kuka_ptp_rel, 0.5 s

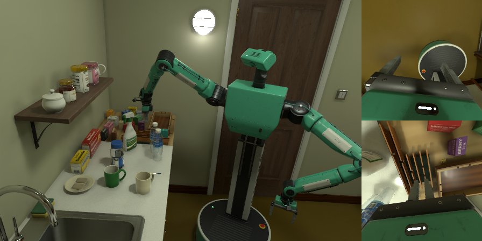R joints 136 37 105 108 58 42 -58, 162 -725 1048, 0 0 -100, -92 -40 0, 15. L joints 53 60 -116 119 -144 55 -98, 289 298 740, 0 0 -100, 0 -100 0, 110. Torso joints 749. Base. Camera 1565 221 1804, -83 -39 -41, -45 89 6

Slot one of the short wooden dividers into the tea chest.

R: PTP_REL {A1 -0.27, A2 0.73, A3 0.63, A4 -0.65, A5 -0.42, A6 -0.27, A7 -0.92}
L: PTP_REL {A1 0.00, A2 -0.03, A3 0.01, A4 0.04, A5 -0.01, A6 0.08, A7 0.05}
